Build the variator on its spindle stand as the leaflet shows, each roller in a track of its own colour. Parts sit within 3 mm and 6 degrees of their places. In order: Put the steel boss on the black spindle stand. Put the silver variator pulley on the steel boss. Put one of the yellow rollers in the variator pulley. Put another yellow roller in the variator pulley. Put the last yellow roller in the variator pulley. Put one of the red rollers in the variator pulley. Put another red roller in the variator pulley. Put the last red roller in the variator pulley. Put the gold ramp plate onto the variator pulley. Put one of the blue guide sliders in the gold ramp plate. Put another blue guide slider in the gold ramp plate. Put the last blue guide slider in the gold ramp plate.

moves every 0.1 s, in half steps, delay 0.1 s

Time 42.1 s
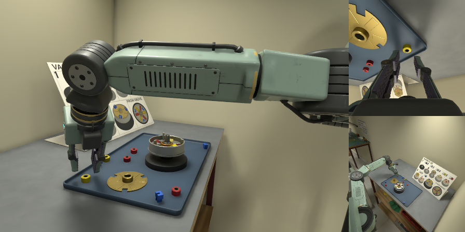C513 R454556368476586544412500452031e559504335

R500522500e496504500
R500518500
R500512500
hold
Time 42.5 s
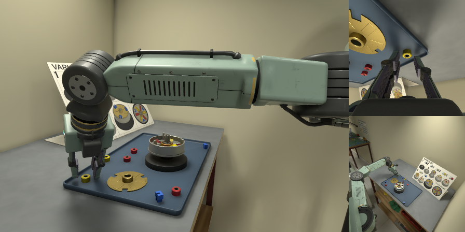C513 R454559368476586544412500452031e559505335

hold
R500502500500500500485
hold
R500500500
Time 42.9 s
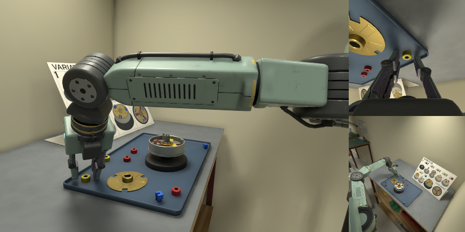C513 R454560368476586544412500452026e559506335

hold
hold
hold
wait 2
R502498501493500495500
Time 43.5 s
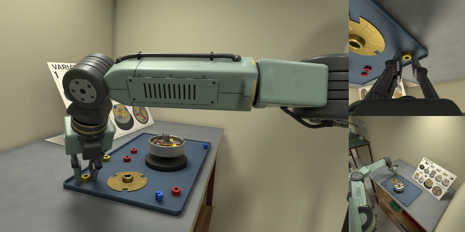C513 R454560368476586544412500452019e559506335

R503496503486500492500
R505494509473500486500
R510494511463500480500
R514494513458500477500
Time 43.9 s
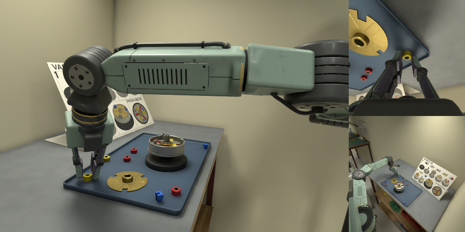C513 R456559370485595528412500452019e555499341

R516496514456500476500e458448567
R516500514456500476500
R514500513458500477500
R509504508469500482500
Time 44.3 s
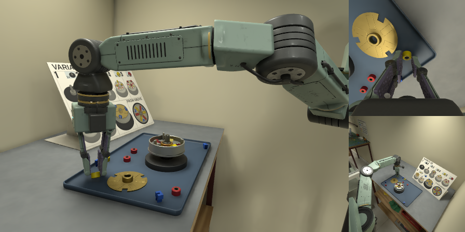C513 R459559373503600494412500452019e546490355

R504506506481500489500
R500506504492500494500e485514513
R498506505496500498500
R495506507
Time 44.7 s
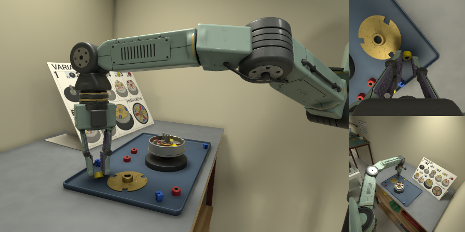C513 R459560373507599488412500452019e543492359

R493506510
R493510512
R493510510500500500510
R496508505500500500505
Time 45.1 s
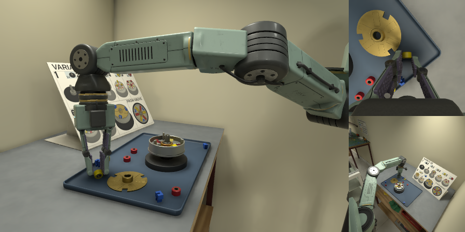C513 R458561376507599487412500452020e541493361

hold
hold
R500498500502502501500
R500492500502504501500
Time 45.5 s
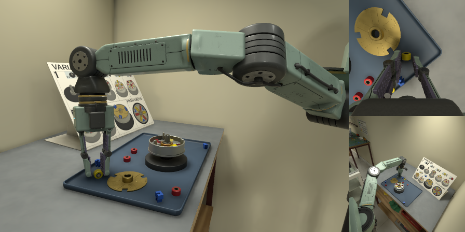C513 R458561376507599488412500452025e541493361

R501486498502512501500
R500482496504540502500
R501482494505572502500
R499486493508592501500
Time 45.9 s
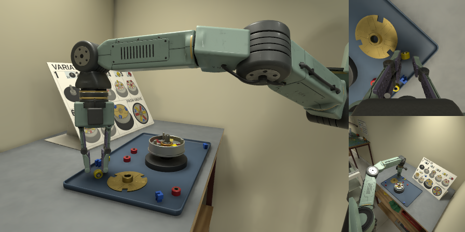C513 R458558375501599489401500488025e544492358

R500492491509598500500e517506470
R498498490510600498500e512510477
R498500490508600497500e508516482
R498500490508598497500e501518487
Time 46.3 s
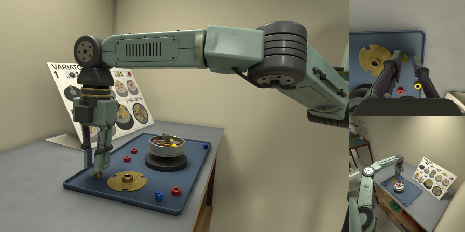C513 R458557373498600496413500550025e546495352

R498500490507590494500
R499500493504568495500
R499502497502546496500
R499500497501522498500
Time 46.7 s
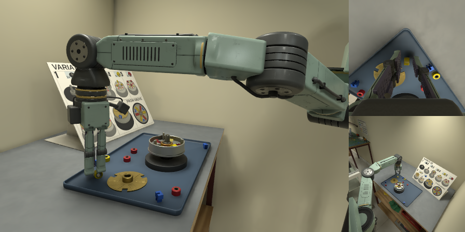C513 R457557371500600500451500587025e546498352

R500500500500506500500
hold
R500500500
R498500499500498500500
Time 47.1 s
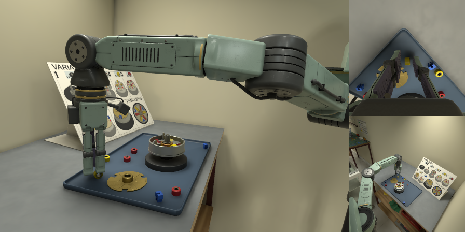C513 R457557371500600500452500588025e546498352

R500504500500492500500
R501510503500486500500
R501512503500488500500
R500512500
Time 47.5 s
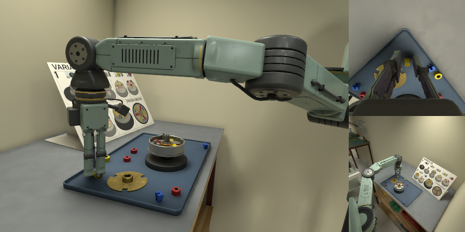C513 R457558372500600500446500584025e545499351

hold
hold
R500500500500500500484
hold
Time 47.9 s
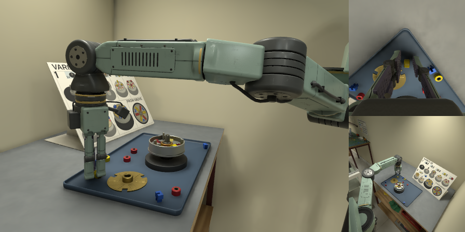C513 R457559372500600500446500584024e545500351

hold
hold
hold
hold
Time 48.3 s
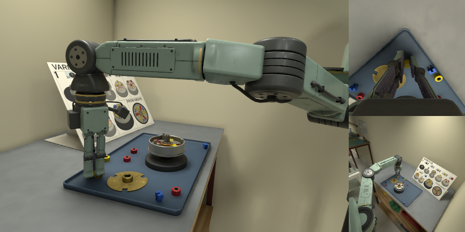C513 R457559372500600500446500584013e545500351

R500500500500500500495
R500500500500500500504
hold
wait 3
R502484501
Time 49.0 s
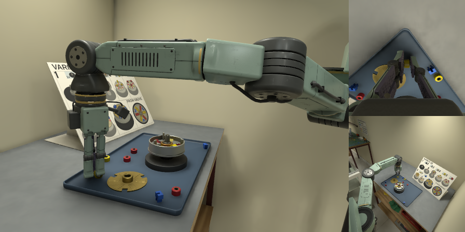C513 R457559372500600500446500584013e545500351

R505464504500498500500e505476504
R517434512499488502500e515456500
R533418523497476503500e527448492
R556424542496468505500e539458476
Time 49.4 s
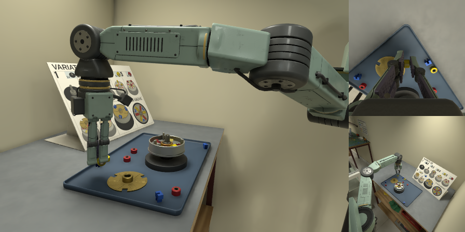C513 R461547374498600499438500579013e549492351

R576442557497462503500e543474466
R588456564497460503500e541482466
R592468569495462502500e533496471
R594480569495462502500e524494480
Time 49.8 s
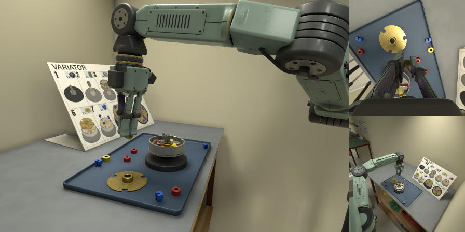C513 R478537387495600494419499559013e558487343

R594490569495458502500e515502485
R590502568496456500500e507500494
R582516562494456499500
R554526541496468500500
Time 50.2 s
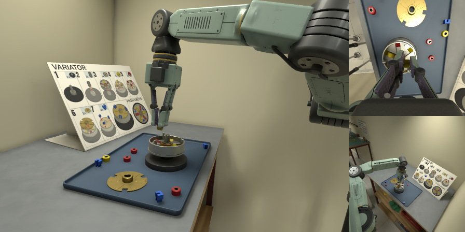C513 R497537401495599488405500531013e561486342

R525530522498482499500
R508522508
hold
hold
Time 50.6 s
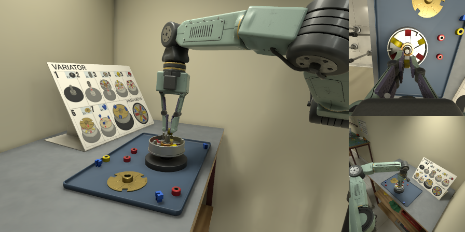C513 R501541404497599487403500523013e560486342

hold
R498504499500498500500
R498510499
R498516499500498500500
R500518500
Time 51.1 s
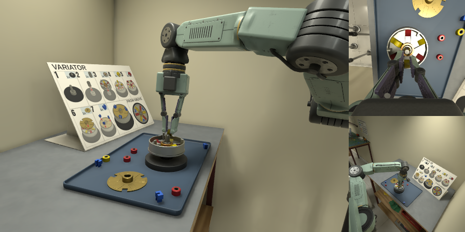C513 R501542404497599487403500522013e560487342

R500520500
R500520500
R500518500
R500512500
